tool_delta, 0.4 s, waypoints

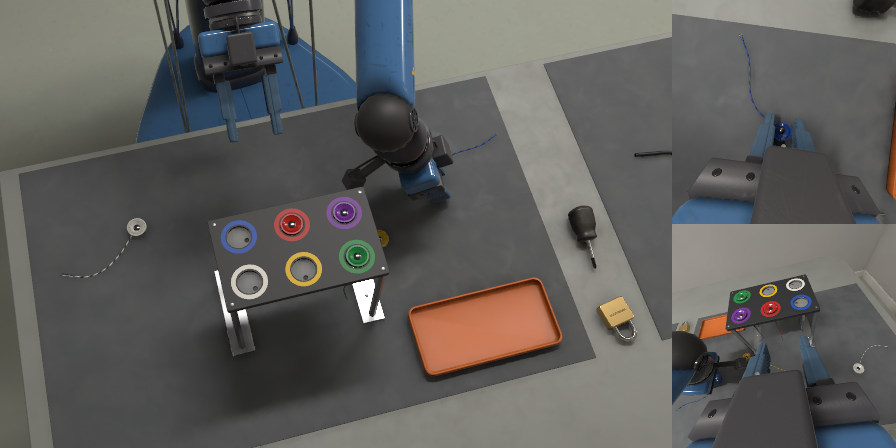R -70 905 527, 18 55 -81, -98 0 -22, 44. L 187 1108 555, 42 91 7, 17 0 -99, 27. Camera 1128, 3 91 40, 100 -3 0

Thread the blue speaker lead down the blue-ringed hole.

R500501500 L506498495499500502473
